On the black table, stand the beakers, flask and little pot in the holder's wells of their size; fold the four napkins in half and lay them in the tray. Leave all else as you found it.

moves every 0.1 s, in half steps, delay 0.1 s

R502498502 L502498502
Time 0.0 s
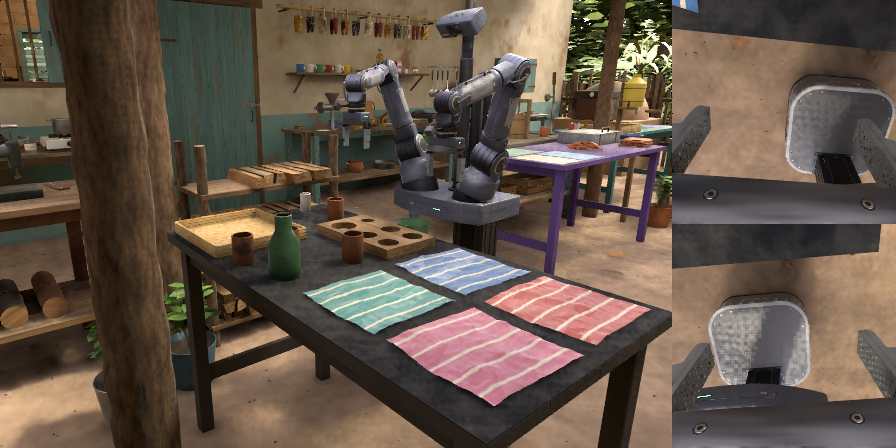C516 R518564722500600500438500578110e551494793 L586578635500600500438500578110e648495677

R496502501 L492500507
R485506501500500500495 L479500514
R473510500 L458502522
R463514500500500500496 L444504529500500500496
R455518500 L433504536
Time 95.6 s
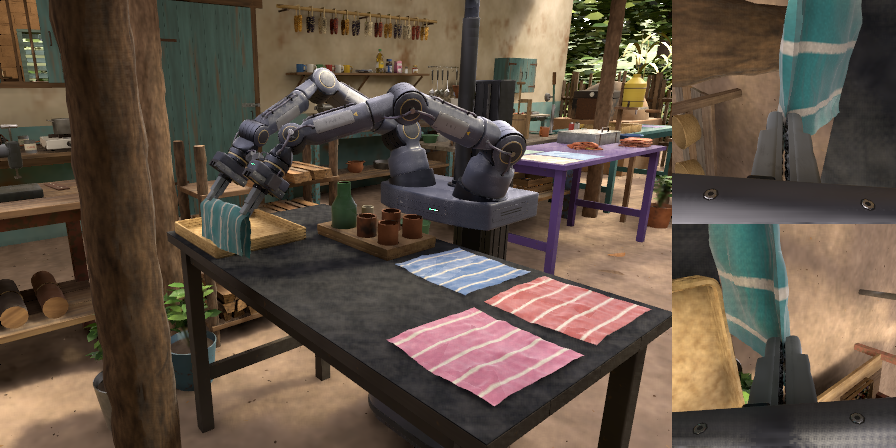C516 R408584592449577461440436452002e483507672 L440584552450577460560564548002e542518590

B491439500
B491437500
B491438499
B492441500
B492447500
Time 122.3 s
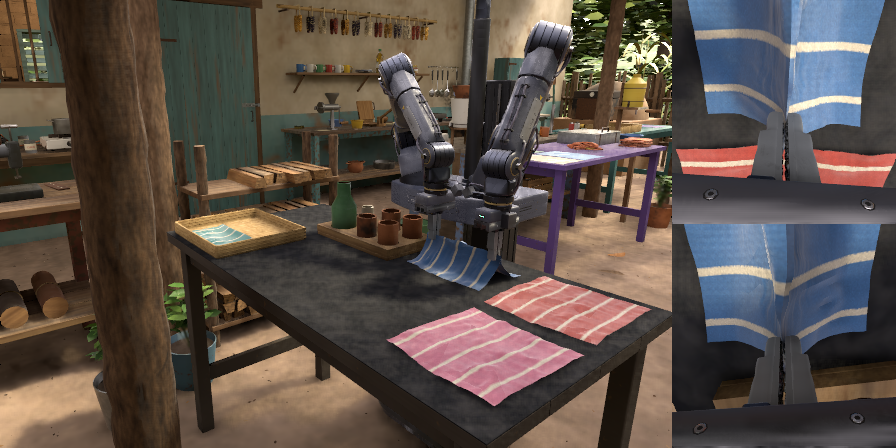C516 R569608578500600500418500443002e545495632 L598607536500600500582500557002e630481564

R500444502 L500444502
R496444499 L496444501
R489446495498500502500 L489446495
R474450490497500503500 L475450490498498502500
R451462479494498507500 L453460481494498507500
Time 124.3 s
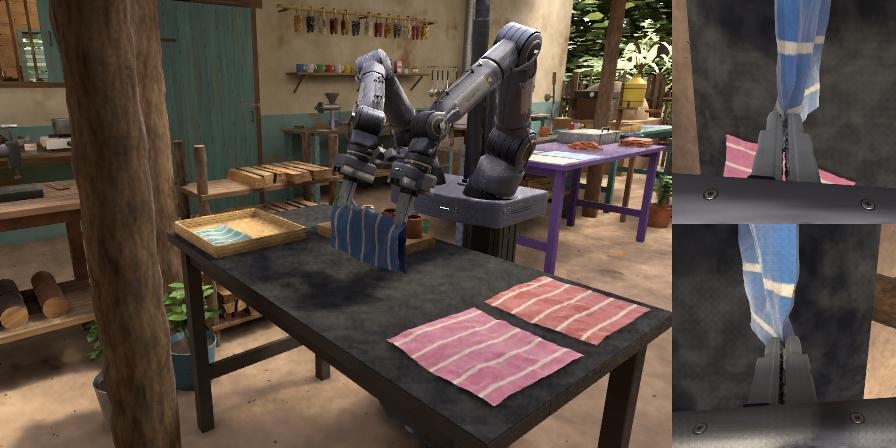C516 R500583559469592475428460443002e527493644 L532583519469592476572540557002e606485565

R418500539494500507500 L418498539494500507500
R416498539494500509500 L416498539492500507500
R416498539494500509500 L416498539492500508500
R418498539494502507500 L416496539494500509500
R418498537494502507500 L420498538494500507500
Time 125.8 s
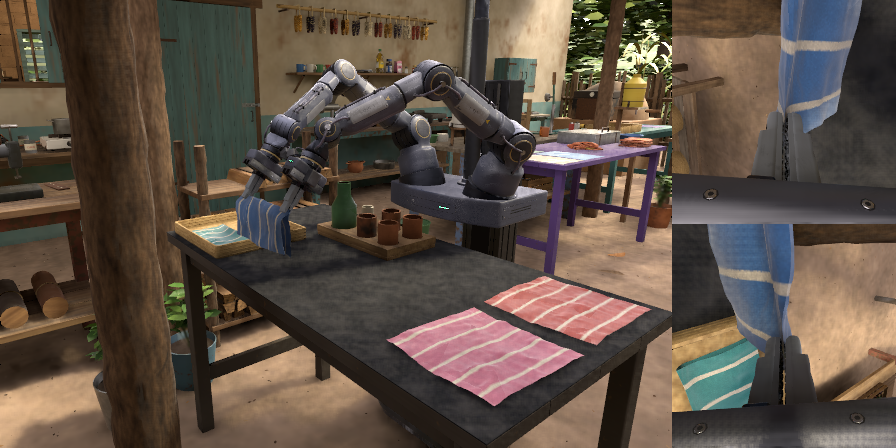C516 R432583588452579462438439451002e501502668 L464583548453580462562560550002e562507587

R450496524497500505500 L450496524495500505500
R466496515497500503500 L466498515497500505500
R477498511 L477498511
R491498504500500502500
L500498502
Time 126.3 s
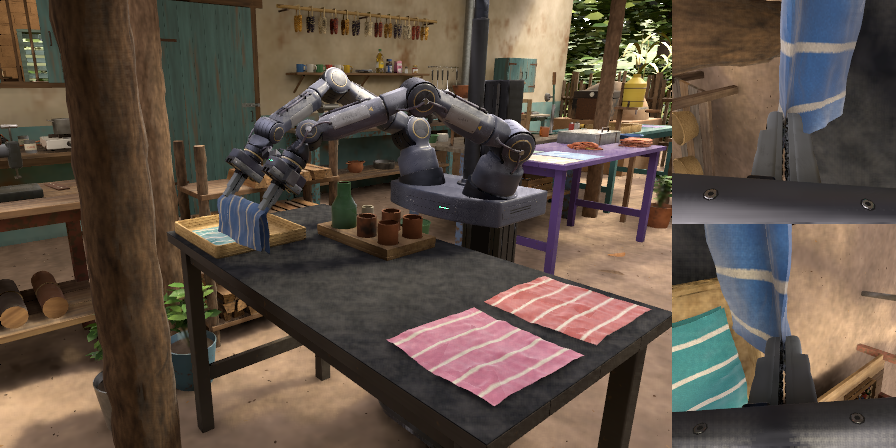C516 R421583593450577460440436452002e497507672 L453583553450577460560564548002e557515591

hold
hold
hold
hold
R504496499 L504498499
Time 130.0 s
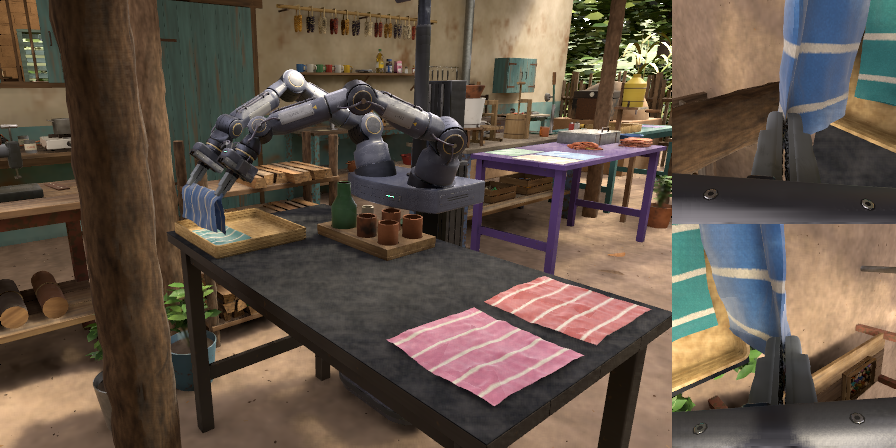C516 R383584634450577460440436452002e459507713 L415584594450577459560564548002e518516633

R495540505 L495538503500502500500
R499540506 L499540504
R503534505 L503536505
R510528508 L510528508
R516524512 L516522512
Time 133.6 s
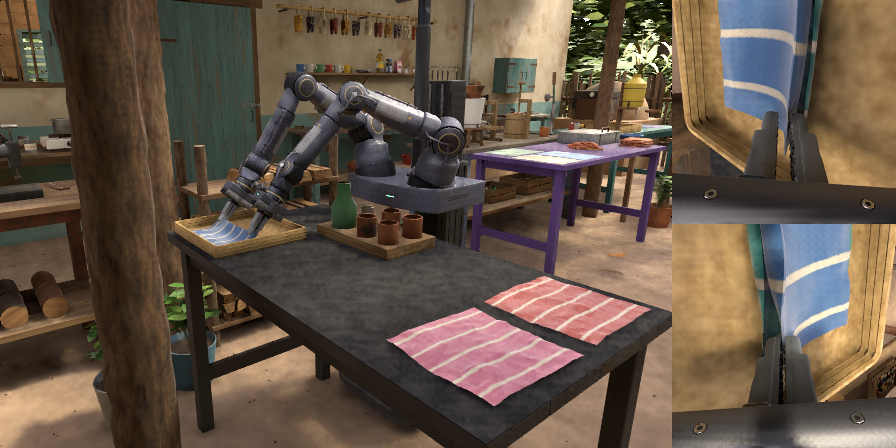C516 R401618652450577460440436452015e470507692 L433618611450577460560564548016e514516655

hold
R502498498
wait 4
R506496501 L506496501
R509492504500500500503 L509494504500500500503
R512488509 L512488509
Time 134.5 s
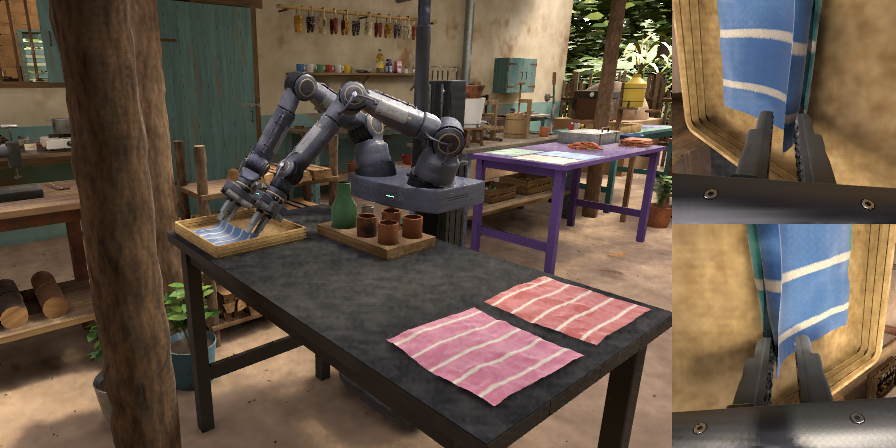C516 R402617652450577460440436452016e470506692 L434617611450577460560564548016e514516656

R516484512 L516484512
R518482512 L518482512
R518482512 L518482512
R518478512502500498500 L518478512502500498500
R518472512503502495507 L518474512505500495507
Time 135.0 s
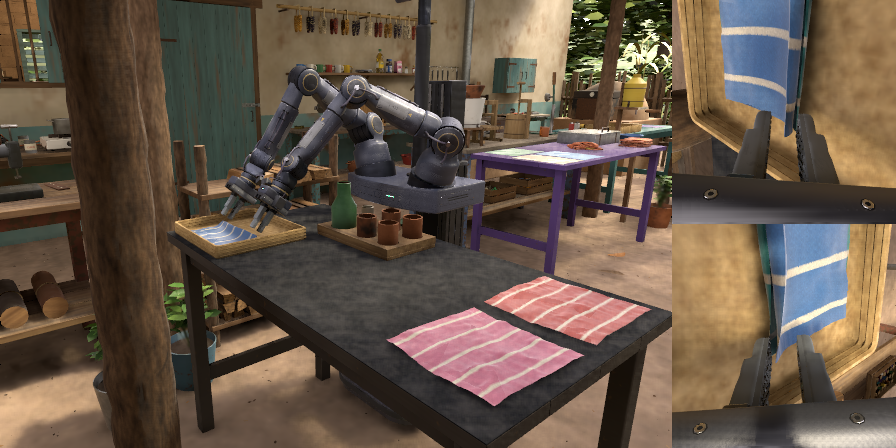C516 R406613655450577460440436452019e473501693 L438613615450577461560564548019e517510659

R516470510508502490500 L514468509508500490500
R511466506514500485500 L511464506512500484500
R505456505514500483504 L507458504514500483504
R505446507516500481500e461500604 L507452504517500479500
R509442506520500476504e474506572 L509444504520500476504
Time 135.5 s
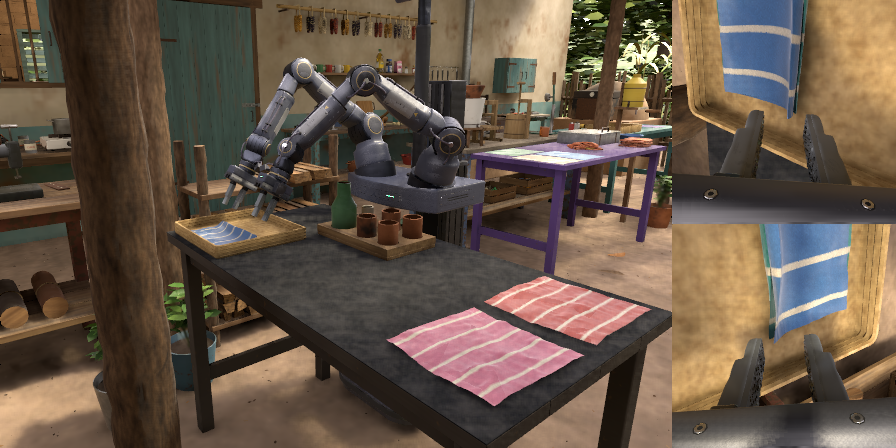C516 R408603657461587470432451446030e465496718 L440603617462587470568549554030e523502641

R512444503518498473500e485508542 L509442504520500476500
R512450503518498475500e490508516 L509450506517500477500
R509458504515500481500 L507458504515500481500
R508470502509500488500 L508472502511500488500
R506486501506500493500 L506486501506500493500
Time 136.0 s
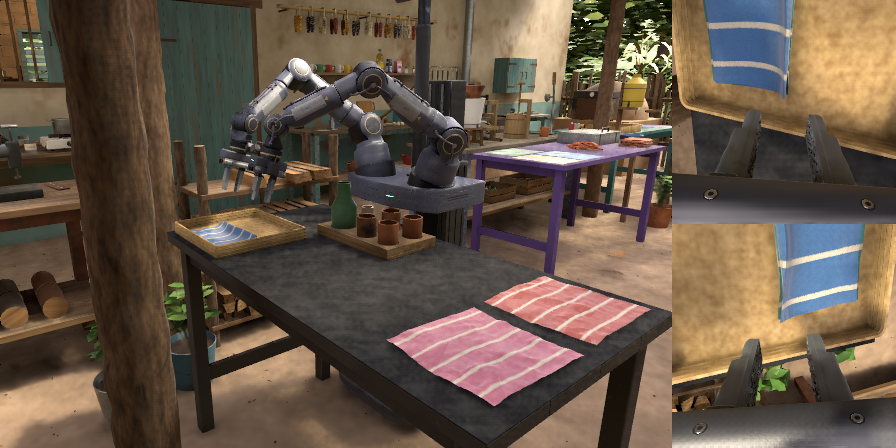C516 R409591658479596483425473440034e463496724 L442591618479596483575527560034e526502631

R504494501502500498503 L504494501502500498503
hold
hold
hold
hold
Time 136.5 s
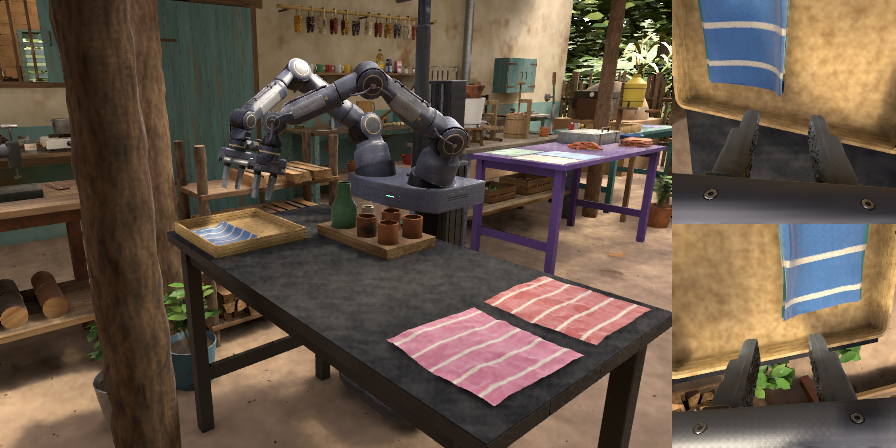C516 R410590658479597484425474440037e463496723 L442591618480597484576526560037e526502630

hold
R504494501 L502494500
R504482501e497488497 L502482500e498488502
R502466498e497472497 L502464500e498470500
R502454500500500500500e497462497 L502452498e498460500
R502452500e498460498 L504454499e498462500
R502456498e498462498 L504458501e498464500
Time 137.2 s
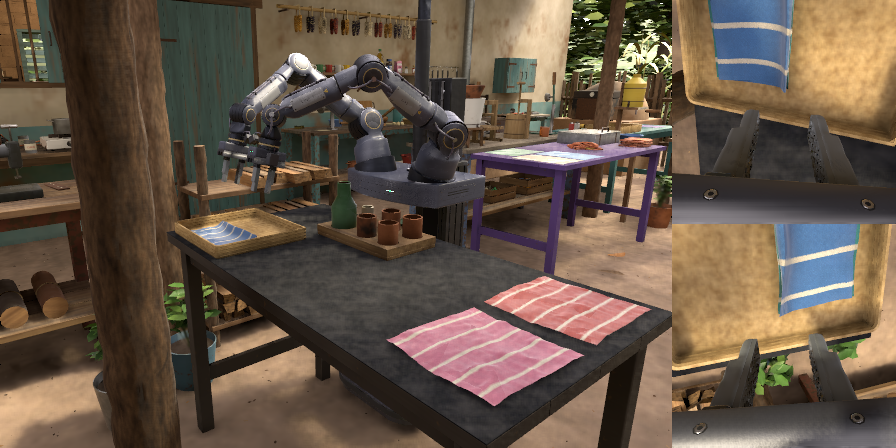C516 R410583658480597484425474440037e463488724 L442583618480597484576526560037e527494631

R502470498e495470495 L504472501e494472499
Le494490499
L502498498
hold
hold
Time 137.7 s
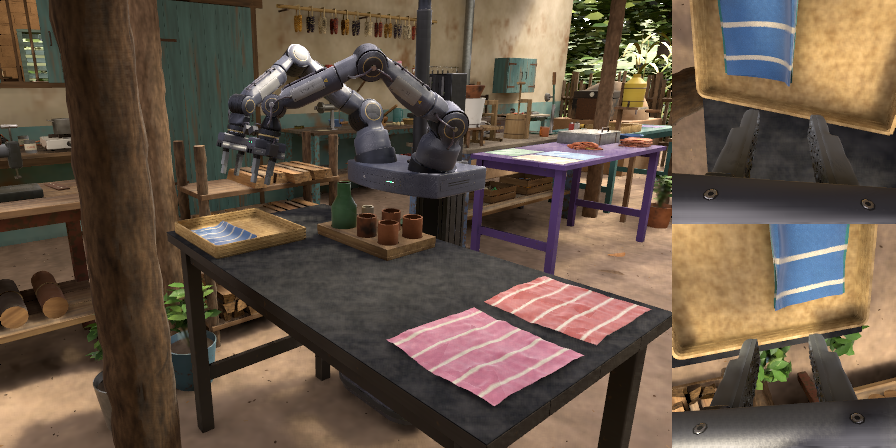C516 R410578658480597484425474440037e463484723 L442578618480597484576526560037e526490631

R504496501
B500502500
B503508500
B507520500
B511533500
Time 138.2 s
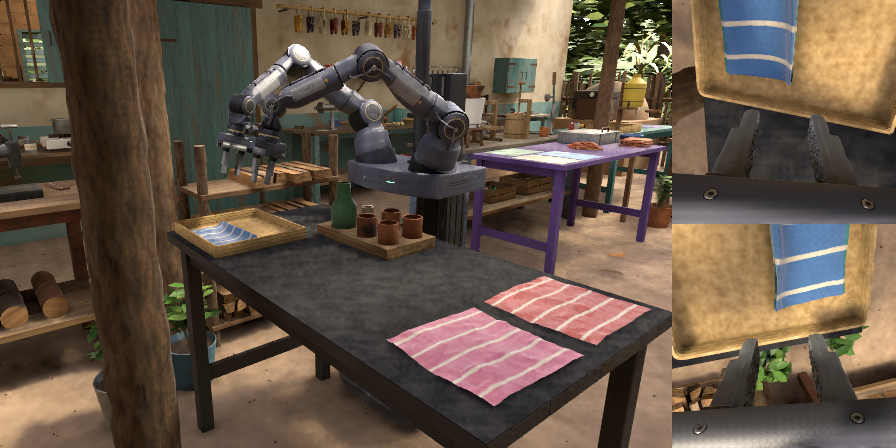C516 R410578657480597484424474440037e465484719 L443578616480597484576526560037e528490627

B515544501
B518552501
B519558501
B520560501
B520559501
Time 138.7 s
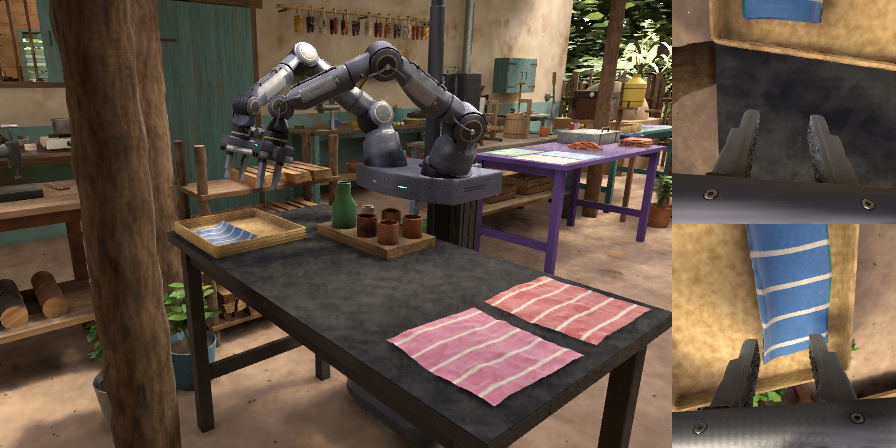C516 R420578629480597484425474439037e475484691 L453578589480597484575526561037e538490599

B519555501
B516548501
B513541500
B510529500
B506516501
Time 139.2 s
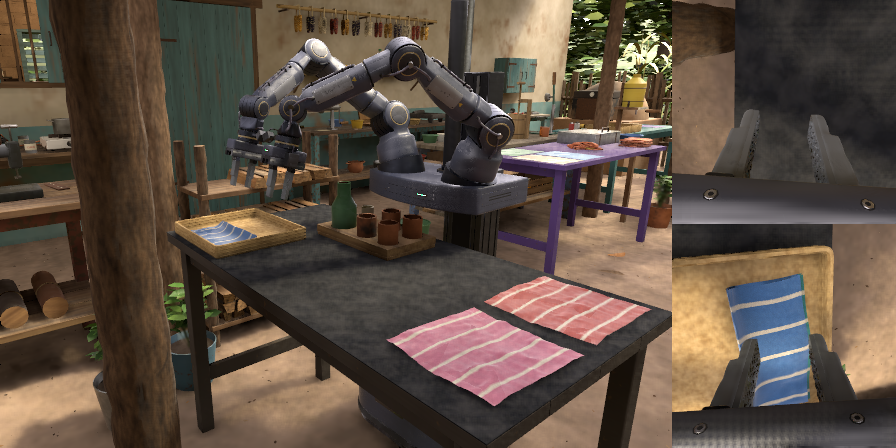C516 R430578603480597484425474439037e484484668 L463578563480597484575526561037e547490575

B502508501
B500515500
B500530500
B500545500
B500552500
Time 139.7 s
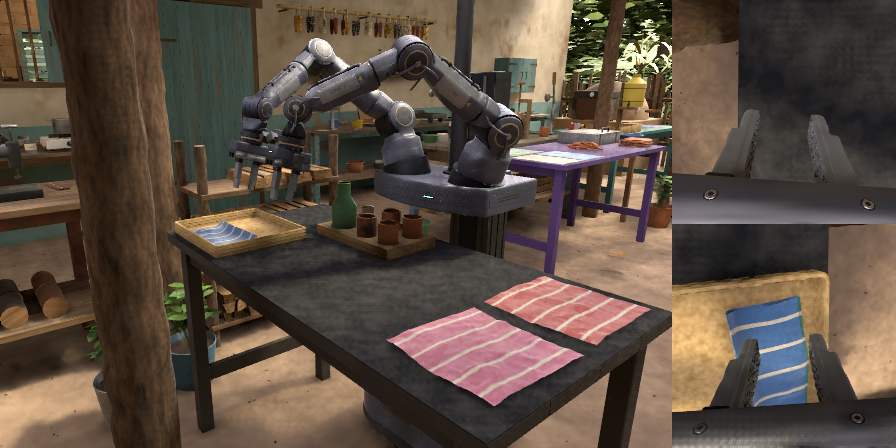C516 R436578595480597483425474439037e491484657 L468578555480597484575526561037e555490565

B500551500
B500544500
B500530500
B500514500
B496510501
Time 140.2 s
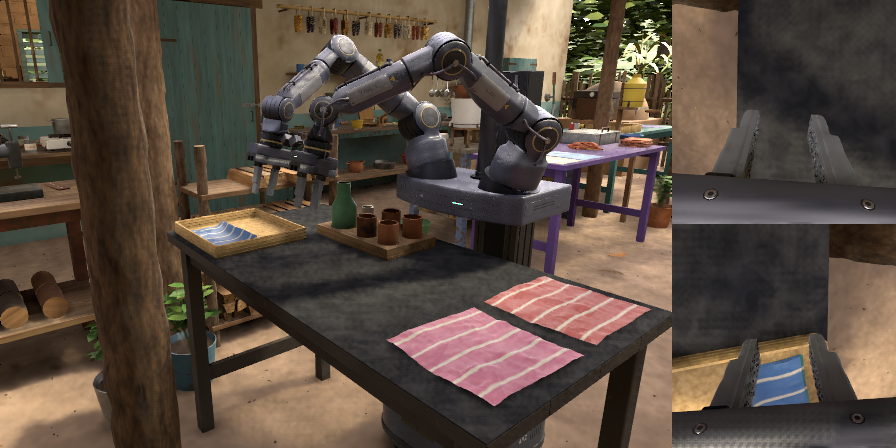C516 R451578576480597484425474439037e504484642 L484578536479597484575526561037e568490550

B489518501
B483532500
B480538500
B482535501
B488523501
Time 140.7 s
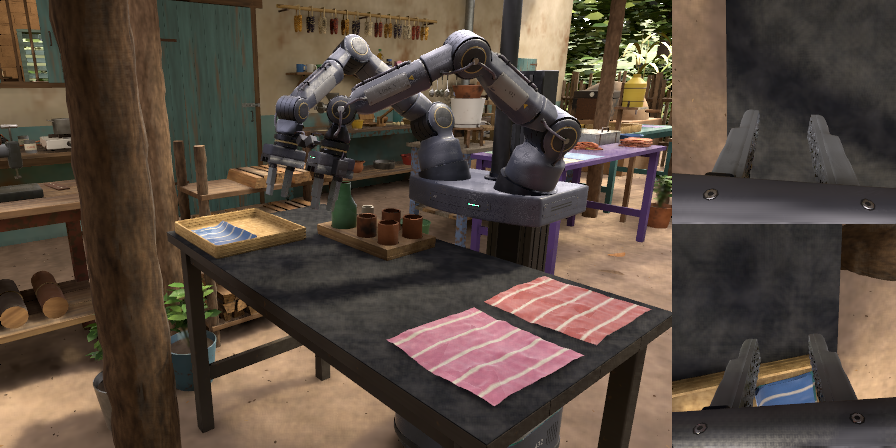C516 R466577570480597484425474439037e520484635 L498578530479597484575526561037e584490543

hold
hold
hold
hold
hold
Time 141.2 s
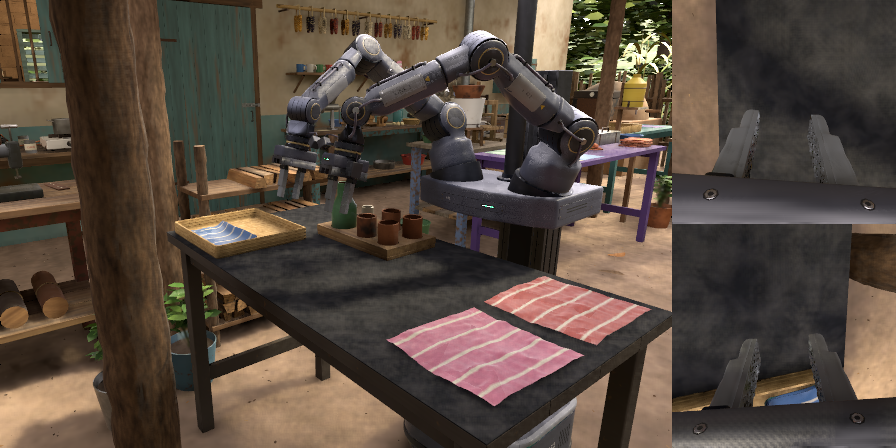C516 R468578569480597484425474439037e521484634 L501578529480597484575526561037e586490542

hold
hold
hold
R520500494 L520500494
R538500488500500498500 L538502488500500498500
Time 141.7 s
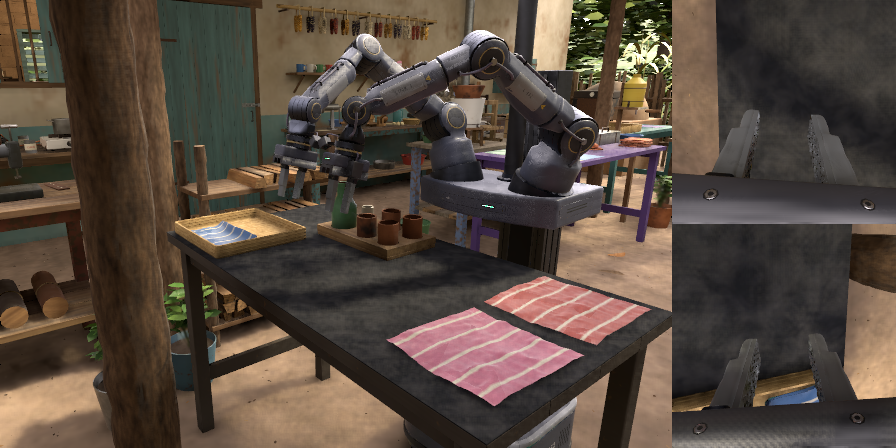C516 R470578568480597484425474439037e522484634 L503578528480597484575526561037e587489542

R558502478502500498500 L558504478503500497500
R574504473503500497503 L574506471503500497503
R589506466503500497500 L589506466503500497500
R594508465503500497500 L593506467503500497504
R598510462505500495500 L600508463505500495500
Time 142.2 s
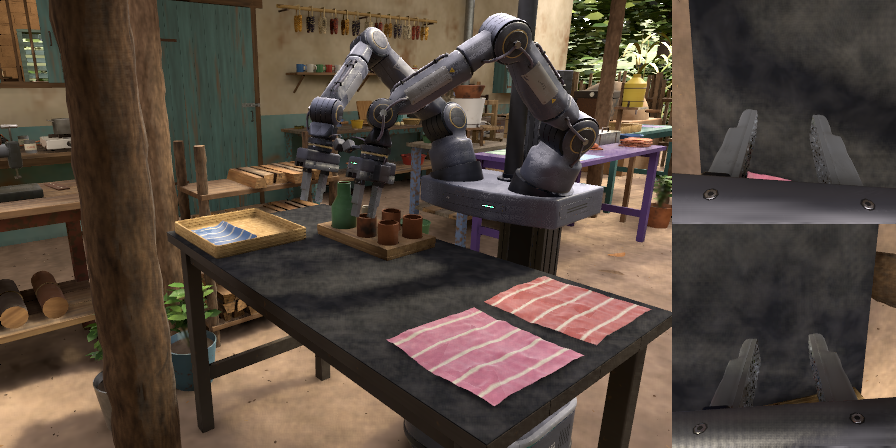C516 R490580561483597486424477438037e528479628 L522580521483597486576522562041e598480535

R596508464505500495505 L598508464505500495500
R598508464503500495500 L596508464503500495500
R598508466503500495500 L596508464503500495503
R596508466503500495500 L596508466503500495500
R596508464503500497503 L596510464503500495500
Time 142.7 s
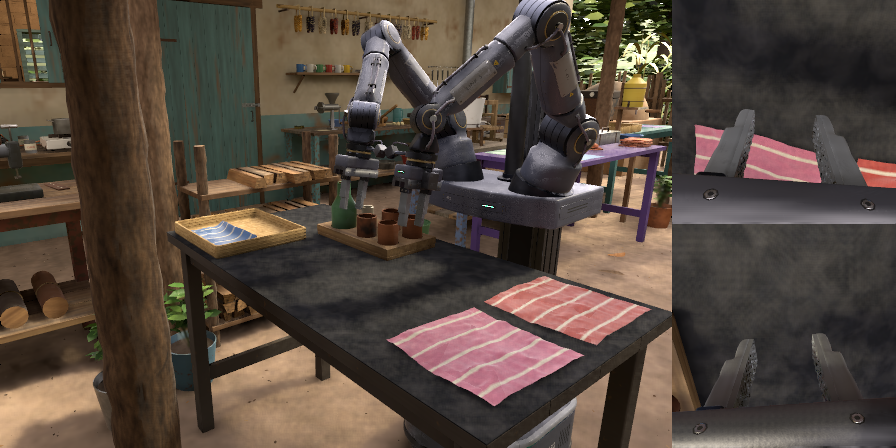C516 R515583551487599489423483438042e535476618 L548583511487599490577517562044e614473528

R598508464503500495500 L598510464503500495500
R598508464505500495500 L600508465503500495503
R596508464503502495500 L596508464503500495500
R598510464503500495503 L598508464503500495500
R596508466503500497500 L596508466503500497500
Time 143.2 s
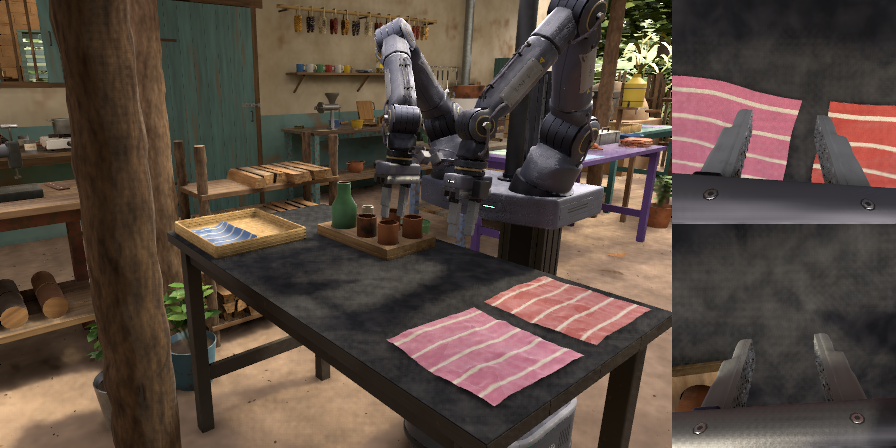C516 R541585541491599493423489438048e544477605 L574585501491599493577511562047e630469522

R598508464503500497500 L596508466503500497500
R596508466503500495500 L596508466503500495500
R596508466503500495503 L596508464503500495504
R596508466503500495500 L596508466503500495500
R598508464503500495500 L598508466503500495505
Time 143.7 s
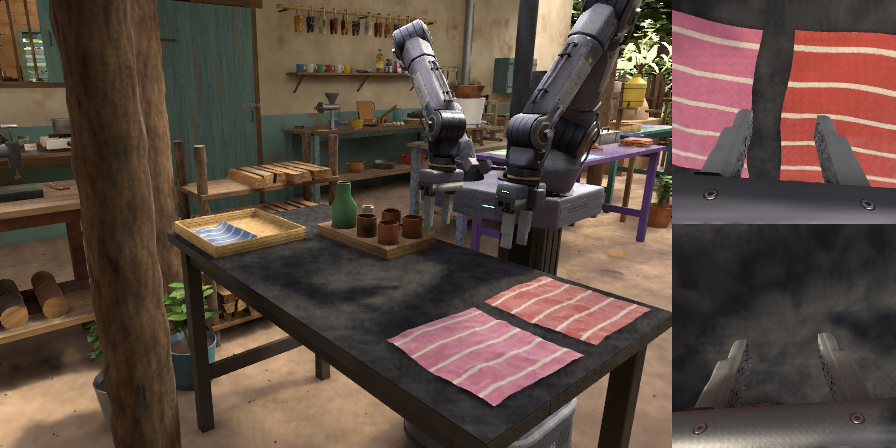C516 R567588531495600497422494438051e555480593 L600588491495600496578506563051e644468520

R596508466503500495500 L596508466503500495500
R596508466503500495503 L596508466503500495500
R595512468503500497500 L595512468503502495500
R594518472503500497500 L592518471503500495500
R593532480 L593530478503500497503
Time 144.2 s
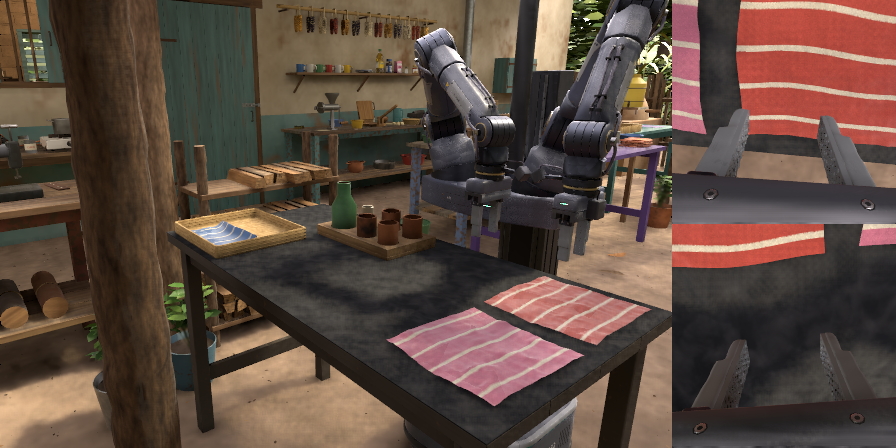C516 R593591522499600500422499438054e569488581 L626592482499600500578501562052e655469518

R585540486 L587540485
R574542490 L576542490
R561540493 L563538493
R542530497 L542528497
R527518500 L527518498
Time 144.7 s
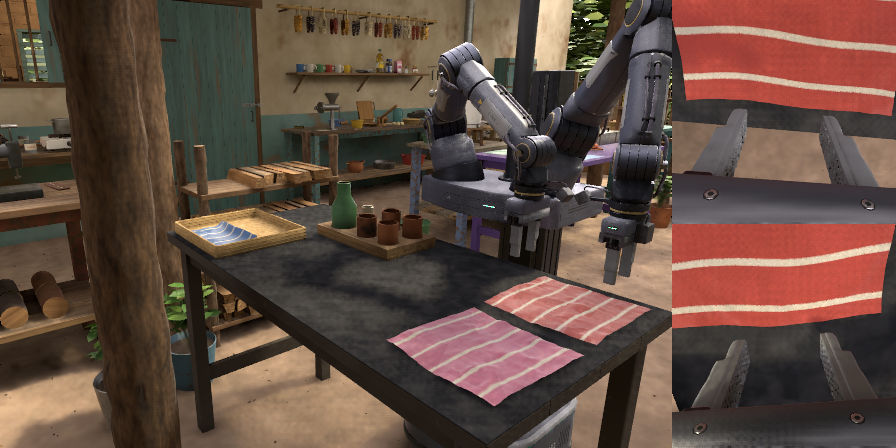C516 R611602519499600501422500438054e581496573 L644602479500600501578500562055e662475512

R514508501 L515508499
hold
R502498502
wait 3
R497500503 L499498504
R497500505 L499498506
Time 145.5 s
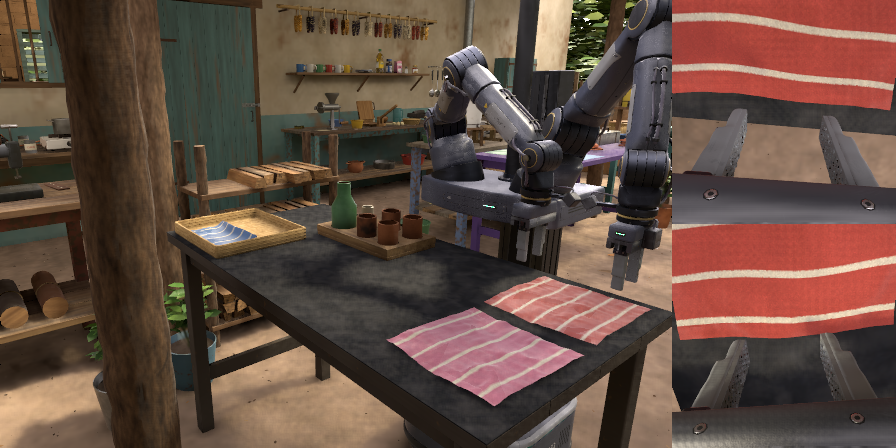C516 R613603518499600500422500438054e582497573 L646603478500600500578500562055e662475512

hold
R499498504 L499498504
hold
hold
R499512504 L499512504
R499528506 L497528503
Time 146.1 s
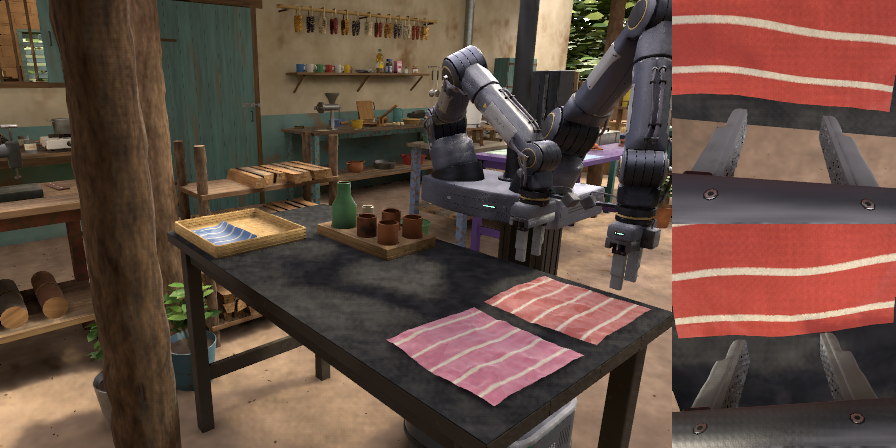C516 R613604519499600500422500438054e582497573 L646604479500600500578500562055e662476511

R499546506 L495544505
R497556505 L494556507
R496562507 L496560507
R498554508e497538485 L494554507
R499542506e496532489 L496542507
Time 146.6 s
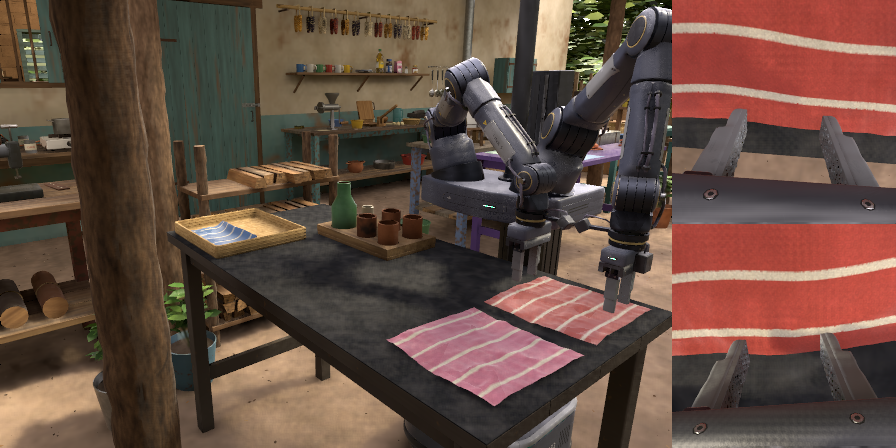C516 R612619520499600501422500438054e583506569 L644619480500600501578500562055e657486502

R499528504 L497528505
R499518504 L499516504
R500512502 L502512502
R500508502 L502508500
R502508502 L502508502
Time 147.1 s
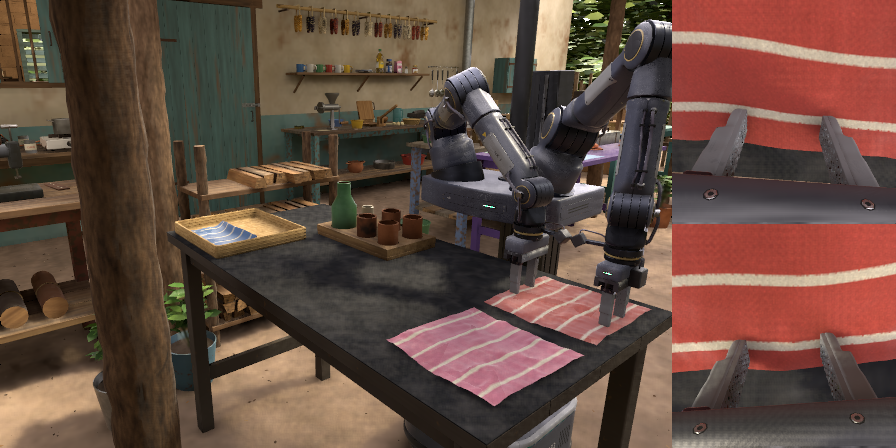C516 R612624520499600500422500438054e583510567 L644624480500600500578500562055e656490499

R502506502 L499506504
R500504502 L499504504
R500504502 L500504502500500500497
hold
hold
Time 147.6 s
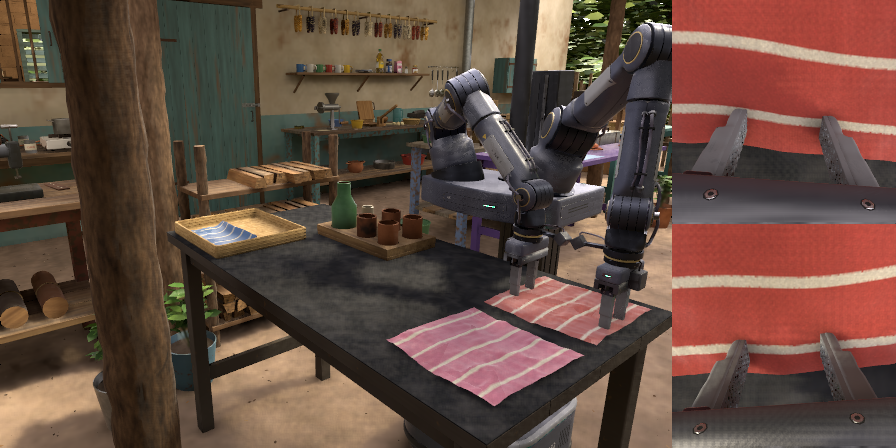C516 R612625520500600500422500438054e583511567 L644625480500600500578500562055e655491498

L500502502500500500496
hold
hold
R500504502498500500494 L501502504500500500496
hold
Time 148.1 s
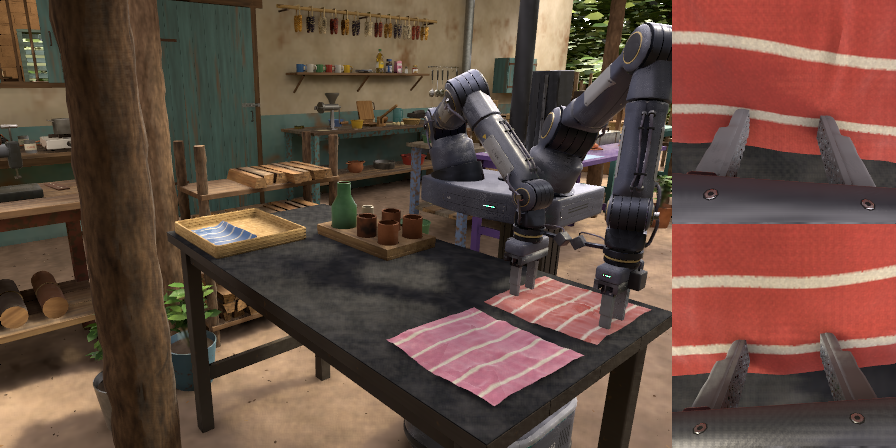C516 R612625520500600500422500438054e583511567 L644625480500600500578500562048e655491498

hold
hold
hold
hold
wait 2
R499504504500500500493 L499502504500500500494
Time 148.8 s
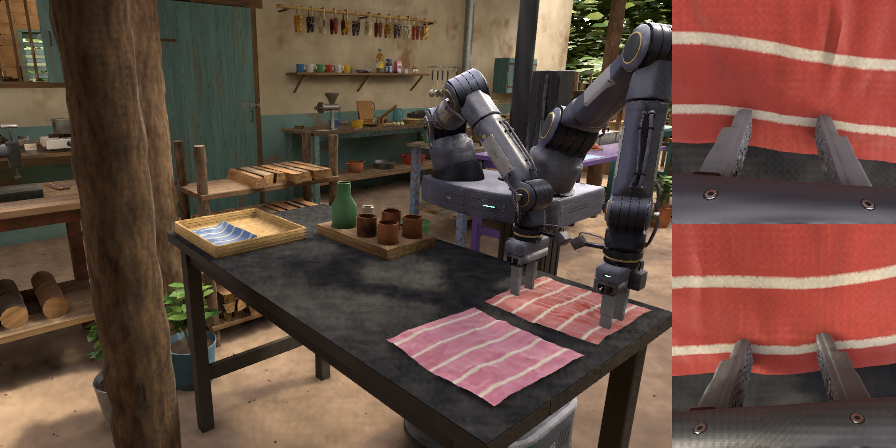C516 R612625520500600500422500438049e583511567 L644625480500600500578500562048e655491498

hold
hold
hold
hold
hold
R499504504500500500493 L500502502500502500493
